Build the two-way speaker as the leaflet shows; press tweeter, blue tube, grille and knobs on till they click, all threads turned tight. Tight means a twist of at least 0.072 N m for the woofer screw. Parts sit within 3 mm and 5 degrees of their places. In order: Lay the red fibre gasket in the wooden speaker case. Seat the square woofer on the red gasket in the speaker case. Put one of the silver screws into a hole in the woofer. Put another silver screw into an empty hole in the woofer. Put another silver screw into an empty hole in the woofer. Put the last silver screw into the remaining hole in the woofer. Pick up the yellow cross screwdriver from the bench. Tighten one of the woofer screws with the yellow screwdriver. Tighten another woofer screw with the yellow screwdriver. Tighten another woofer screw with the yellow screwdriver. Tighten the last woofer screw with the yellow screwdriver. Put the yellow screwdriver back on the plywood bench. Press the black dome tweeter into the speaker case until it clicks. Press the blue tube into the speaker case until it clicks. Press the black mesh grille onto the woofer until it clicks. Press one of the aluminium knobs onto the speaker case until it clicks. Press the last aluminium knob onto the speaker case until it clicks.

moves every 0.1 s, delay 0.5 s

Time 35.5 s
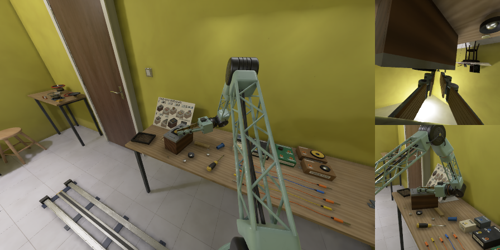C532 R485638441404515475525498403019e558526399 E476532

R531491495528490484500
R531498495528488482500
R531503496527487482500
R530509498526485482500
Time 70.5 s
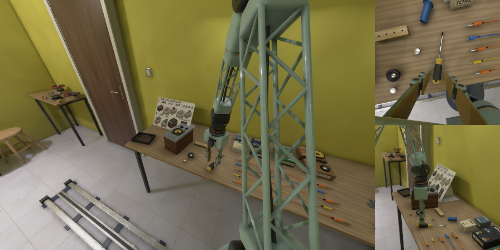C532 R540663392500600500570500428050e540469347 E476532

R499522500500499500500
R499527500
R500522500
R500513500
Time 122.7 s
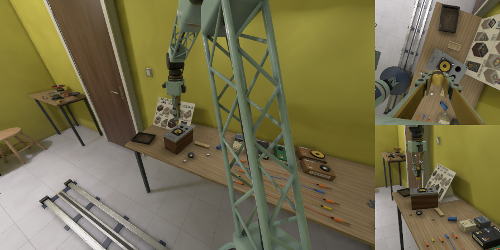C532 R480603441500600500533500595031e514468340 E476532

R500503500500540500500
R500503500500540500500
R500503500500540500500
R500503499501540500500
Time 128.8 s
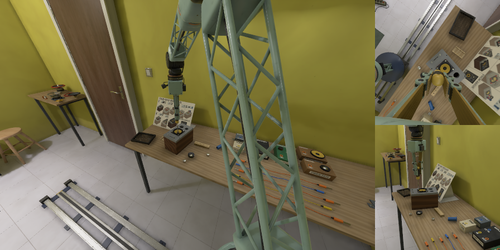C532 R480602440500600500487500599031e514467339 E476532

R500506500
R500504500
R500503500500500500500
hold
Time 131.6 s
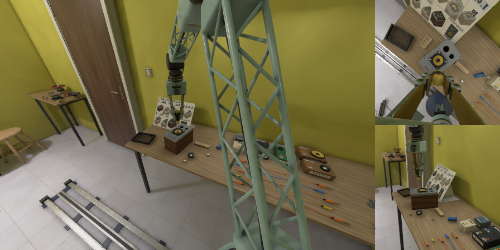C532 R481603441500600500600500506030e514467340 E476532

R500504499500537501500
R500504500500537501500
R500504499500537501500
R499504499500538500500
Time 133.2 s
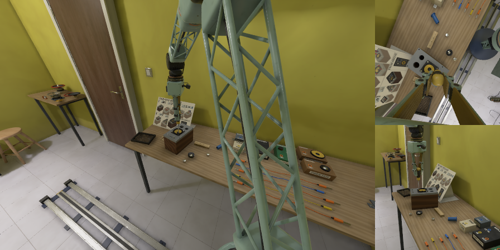C532 R481603440500600500486500401030e514467339 E476532

R500504500500525500500
R500504500500513500500
hold
hold
R500503500500494500500
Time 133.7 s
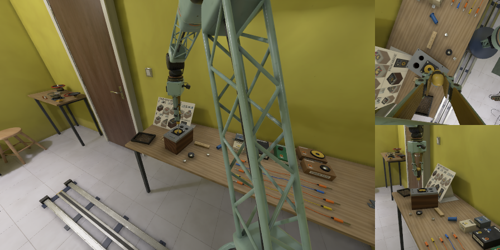C532 R481603440500600500479500402030e514467339 E476532

R500500500500487500500
R500492500500490500500
R500485500500496500500
R500487499
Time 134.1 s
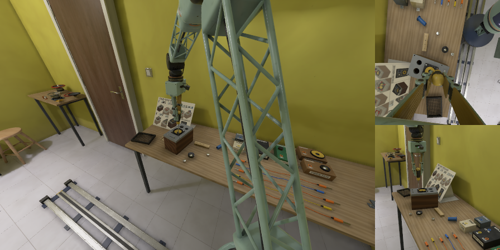C532 R481603440500600499458499409030e514467339 E476532

R500496501500497500500
R500500504500484500500
R500499506500469500500
R500498507501462500500
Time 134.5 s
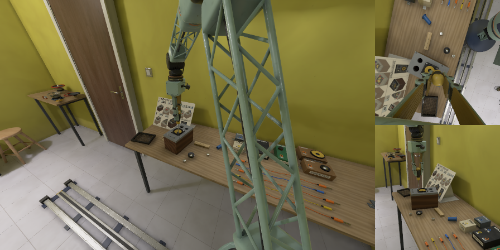C532 R481602439500600499469499405030e515467339 E476532

R500499508501461500500
R499499508500461500500
R499500509500461500500
R499500509500461500500
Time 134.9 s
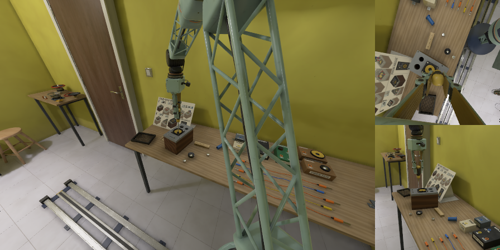C532 R481599440500600500480500402030e515466338 E476532

R499499508501461500500
R498498508501461500500
R498498508501460500500
R499500509500460500500
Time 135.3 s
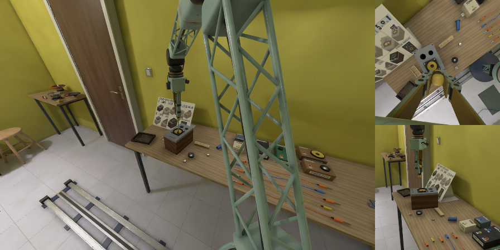C532 R481599443500600500540500408030e515468340 E476532

R499500508500460500500
R498500508500461500500
R498500508501461500500
R498500508501460500500
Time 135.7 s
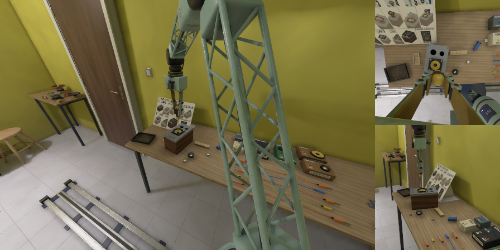C532 R480598447500600500585500447030e514469343 E476532

R498500508501460500500
R498500508500461500500
R499500507500461500500
R499501507500460500500
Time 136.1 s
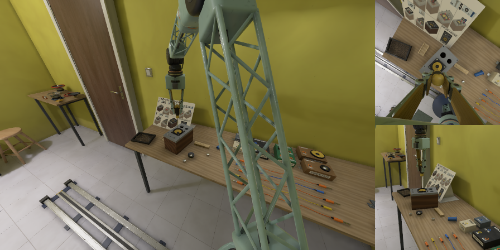C532 R480598451500600500600500507030e513472346 E476532

R498501507501460500500
R498501508501460500500
R498499507501461500500
R498500507500461500500
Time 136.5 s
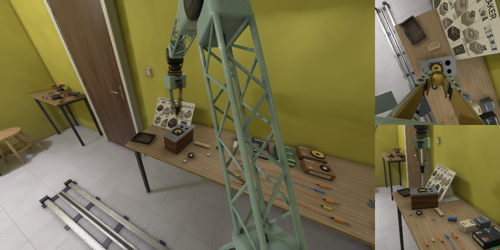C532 R479598455500600500578500563030e513473349 E476532

R499501507500461500500
R499502507501460500500
R499501506501460500500
R499501505501461500500
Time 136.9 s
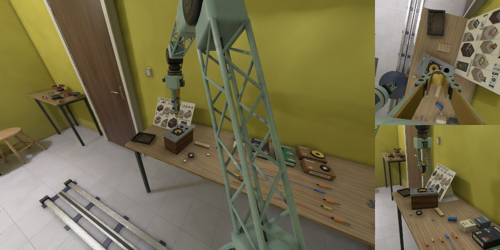C532 R478598458500600500526500597030e512475351 E476532

R499501504500461500500
R500501502500460500500
R500501500500460500500
R500501499500460500500
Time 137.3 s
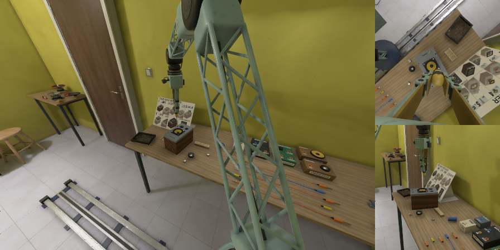C532 R477599461500600500465500594030e511477354 E476532

R501501499500461500500
R501501500500468500500
R500500500500484500500
hold
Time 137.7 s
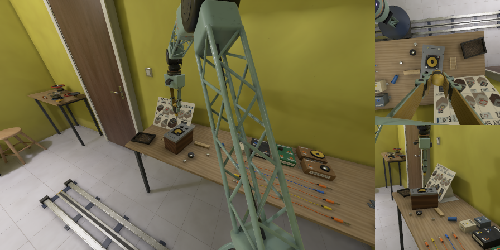C532 R477599463500600500418500557030e511479355 E476532

hold
R500500500500500500500
hold
hold
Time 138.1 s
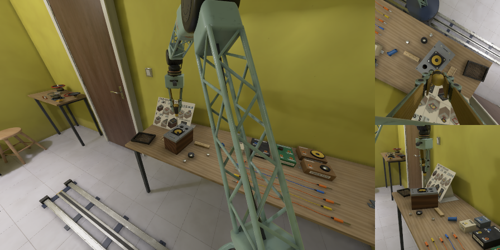C532 R477600462500600500400500508030e511479355 E476532

R500501499
R500503498500499500500
R500504499
R500505500
R500504500
R500503500500503500500
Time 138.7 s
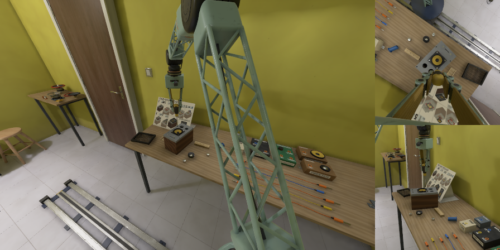C532 R477600462500600500400500500030e511479355 E476532

R500502500500517500500
R499502501500532500500
R499503501500538500500
R499503501500539500500
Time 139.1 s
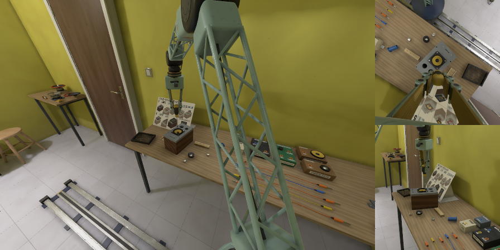C532 R477602462500600500400500499030e511479355 E476532

R499503501500539500500
R499503501500539500500
R500503501500540500500
R500503501500541500500
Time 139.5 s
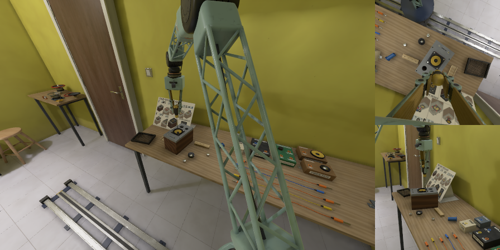C532 R477602462500600500403500524030e511479356 E476532

R500503501500540500500
R500503501500539500500
R500503501500540500500
R501503501500540500500
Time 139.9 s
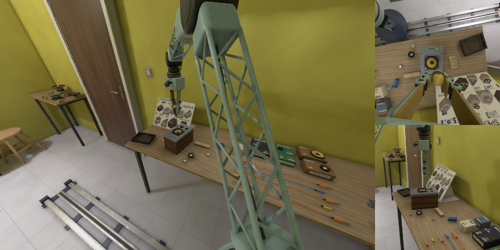C532 R477602462500600500434500575030e510479356 E476532

R501503501500540500500
R501503501500541500500
R501503501500541500500
R501503501500541500500
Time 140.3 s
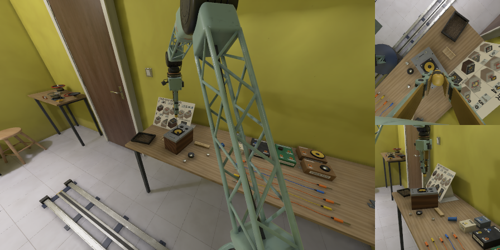C532 R477602463500600500489500599030e510479356 E476532

R501503501500541500500
R501503501500541500500
R501503500500540500500
R501503500500540500500
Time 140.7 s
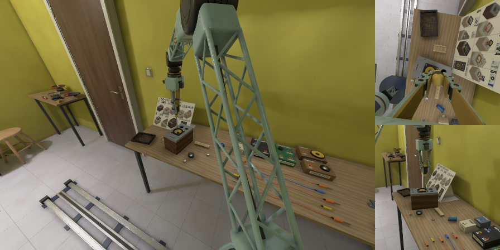C532 R477602463500600500549500587030e510480357 E476532

R501503500500541500500
R501503499500541500500
R501503499501541501500
R501503499500541501500
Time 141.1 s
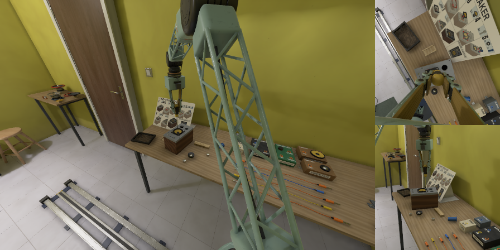C532 R477603464500600500591500542030e511480357 E476532

R501503500500541500500
R500503500500540500500
R500503499500540500500
R501503499500540501500
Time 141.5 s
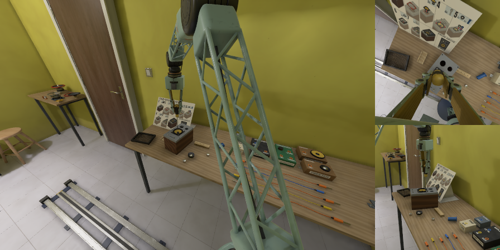C532 R478603463501600500598499481030e511480357 E476532

R501503499500539501500
R500503499500539500500
R499503499500539500500
R499503499500540500500
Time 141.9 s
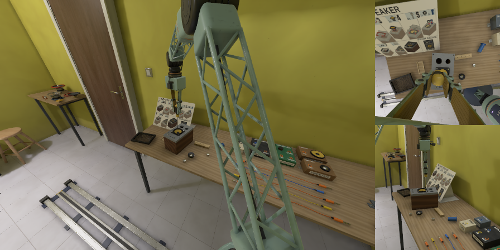C532 R478603463501600500569500427030e511479357 E476532

R500503499500539500500
R499503500500539500500
R499503500500540500500
R499503500500539500500
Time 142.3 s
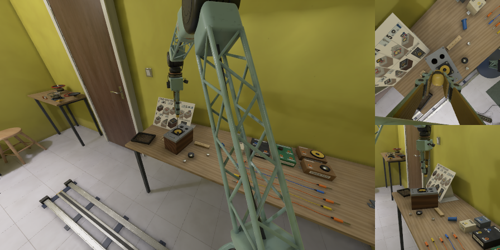C532 R478603462500600500515500401030e511479356 E476532

R500503500500537500500
R500503500500524500500
R500503500500509500500
hold
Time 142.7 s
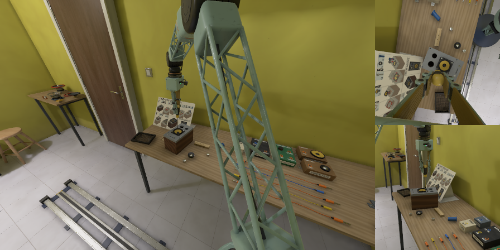C532 R478603462500600500456500410030e511479356 E476532

hold
R500499500
R500496500
R500495500
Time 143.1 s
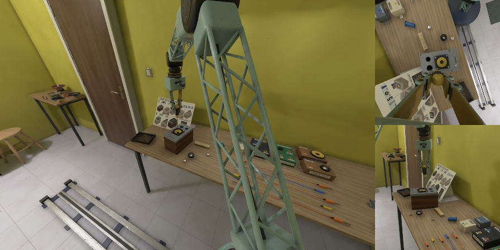C532 R478603462500600500418500443030e511479356 E476532

R500497500500497500500
R500500500500483500500
R501500501500468500500
R501500501500462500500
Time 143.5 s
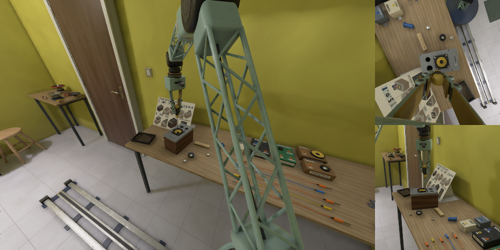C532 R478602462500600500417500444030e511479355 E476532

R501500501500461500500
R501500501500461500500
R501499501500461500500
R501499501500461500500
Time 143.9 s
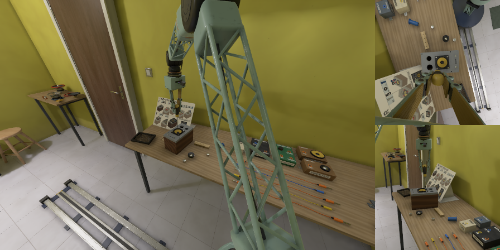C532 R478601462500600500429500430030e511478355 E476532

R501500501500461500500
R500500501500462500500
R500500501500461500500
R500500501500461500500
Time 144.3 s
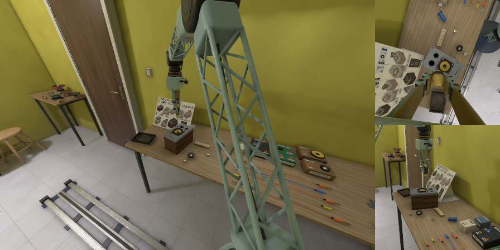C532 R478601462500600500482500402030e511479355 E476532

R500500501500461500500
R500500501500461500500
R499500501500461500500
R499500501500461500500
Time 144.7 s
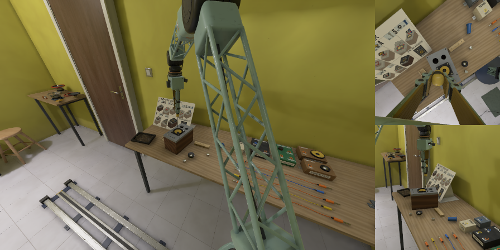C532 R478601463500600500541500409030e511479356 E476532

R499500500500461499500
R499499500500461500500
R499500501500461500500
R499500501500461500500
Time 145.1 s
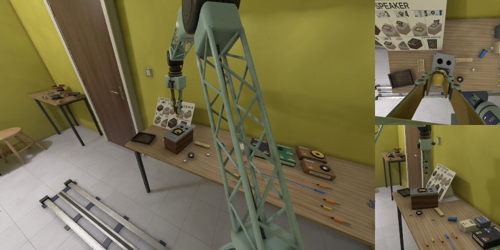C532 R478601463500600500586500449030e511479356 E476532

R498500500500461500500
R499499499500461500500
R499499499500461500500
R499500500500461500500
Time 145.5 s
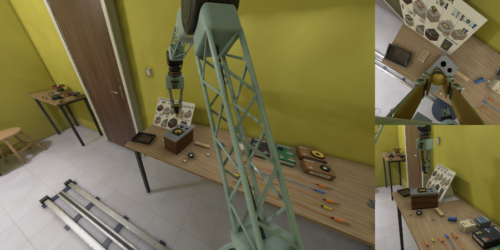C532 R478601463500600500600500508030e511479356 E476532

R499500500500461500500
R499500499500461500500
R499499499500460500500
R499500499500461500500
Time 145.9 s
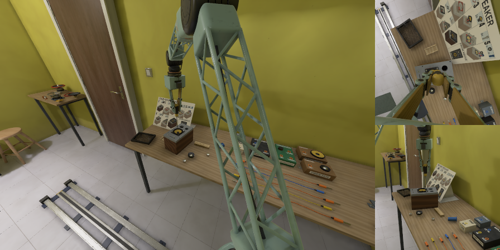C532 R477601463500600500577500563030e511480357 E476532

R500500499500461500500
R500500499500461500500
R500499499500461500500
R500500499500462500500
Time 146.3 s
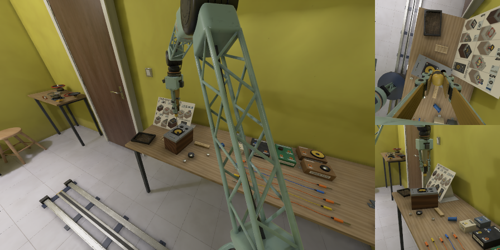C532 R477601463500600500527500596030e510480357 E476532

R500501499500474500500
R500502499
R500504500
R500505500
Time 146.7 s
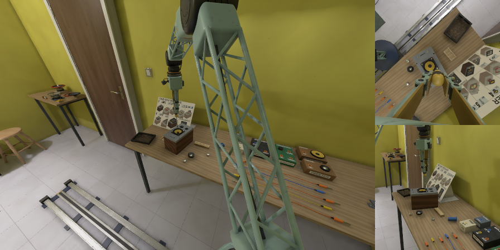C532 R477601463500600500467500594030e510479356 E476532

R500505501500513500500
R500503501500530500500
R500503501500538500500
R500503501500540500500
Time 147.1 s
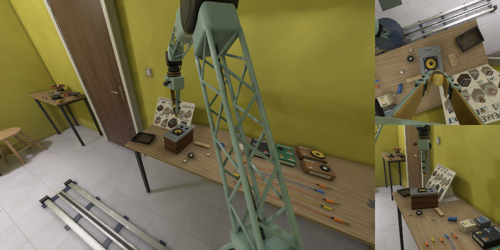C532 R477602462500600500440500580030e510479356 E476532

R500503501500540500500
R501503501500540500500
R501503501500540500500
R501503501500540500500
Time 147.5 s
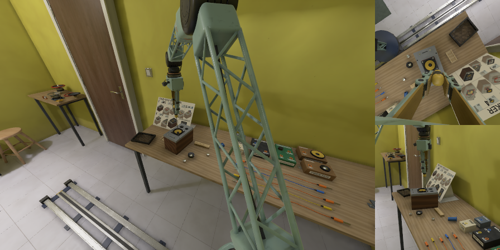C532 R477603463500600500466500594030e510480356 E476532

R501503501500540500500
R501503500500540500500
R501503501500540500500
R501503501500540500500
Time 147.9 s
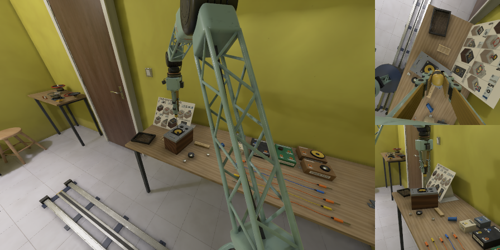C532 R477603463500600500526500597030e510480357 E476532

R501503500500540500500
R501503500500541501500
R501503500500540501500
R501503500500540500500
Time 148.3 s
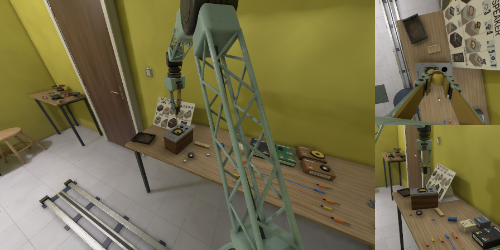C532 R477603463500600500576500565030e510480357 E476532

R501503499500540500500
R501503499500540500500
R501503499500540501500
R501503500500540500500
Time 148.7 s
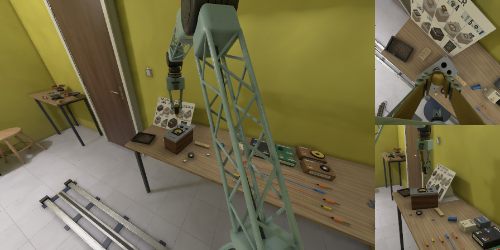C532 R478603464500600500600500509030e511480357 E476532

R501503500500540500500
R500503499500540500500
R500503499500540500500
R500503499500540500500
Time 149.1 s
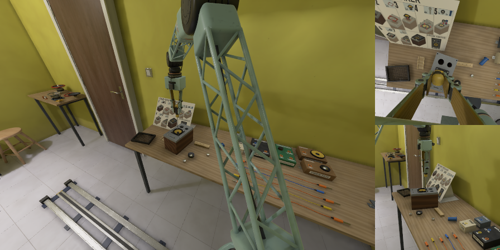C532 R478603463500600500587500450030e511480357 E476532

R500503499500540500500
R500503499500540500500
R500503499500540500500
R500503500500540500500
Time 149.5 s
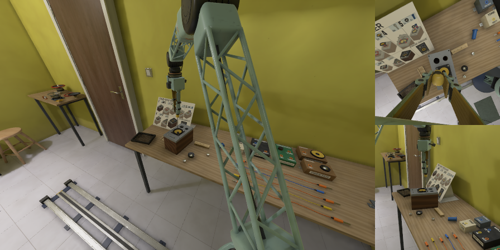C532 R478603463500600500542500409030e511479356 E476532

R500503499500540500500
R499503500500540500500
R499503500500540500500
R499503500500530500500
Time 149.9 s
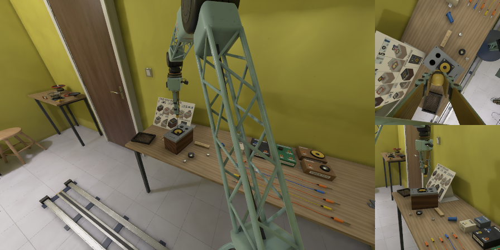C532 R478603462500600500483500402030e511479356 E476532

R500503500500514500500
hold
hold
R500499500
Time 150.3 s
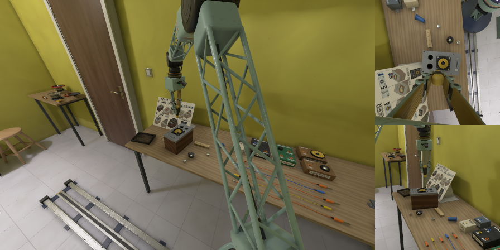C532 R478603462500600500429500429030e511479356 E476532

R500495500
hold
R500497501500497500500
R501500501500483500500
R501500500500468500500
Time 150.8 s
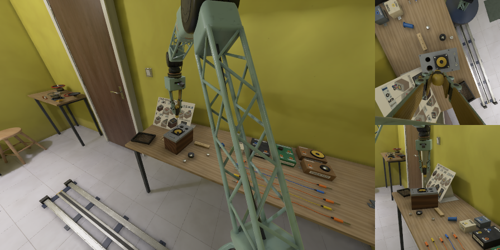C532 R478603462500600500417500444030e511479356 E476532

R501500500500462500500
R501499501500461500500
R501499501500461500500
R501500501500461500500
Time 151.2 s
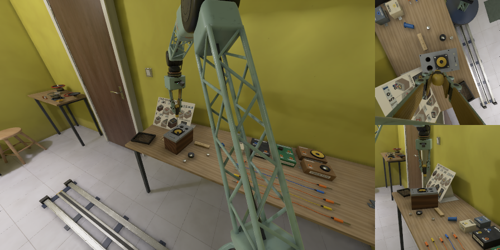C532 R478601462500600500418500443030e511478355 E476532

R501500501500461500500
R500500501500461500500
R500500501500461500500
R500500501500461500500
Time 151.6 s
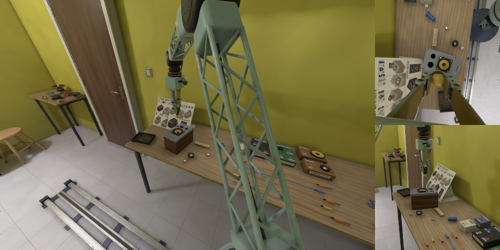C532 R478601462500600500460500408030e511478355 E476532

R500500501500461500500
R500500501500461500500
R500500501500461500500
R499500501500461500500
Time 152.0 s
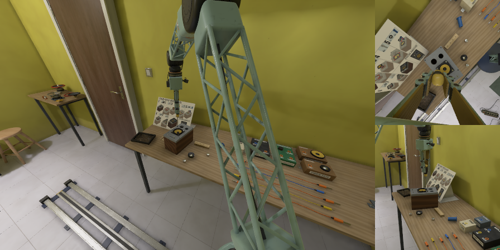C532 R478601462500600500519500402030e511479356 E476532

R499500501500461499500
R499500501500461499500
R499500500500461500500
R499500500500461500500
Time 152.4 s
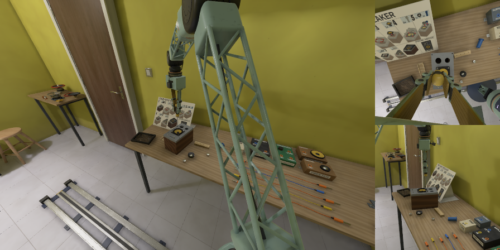C532 R478601463500600500572500431030e511479356 E476532

R499499500500461500500
R499499500500461500500
R499500500500461500500
R499500500500461500500
